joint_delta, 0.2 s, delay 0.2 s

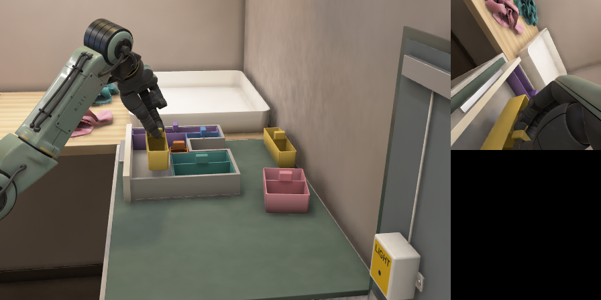R joints -31 6 131 20 -97 -58, 452 301 137, 43 1 -90, -1 100 1, 8, tips 19 41 148, 31 68 149, 9 68 149, -13 51 67. Torso joints 634. Base. Camera 437 -825 528, 14 92 -37, 99 -15 1

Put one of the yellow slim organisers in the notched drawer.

R502494497501513497492t502522492i497488495m499489495r500500500 B500500500
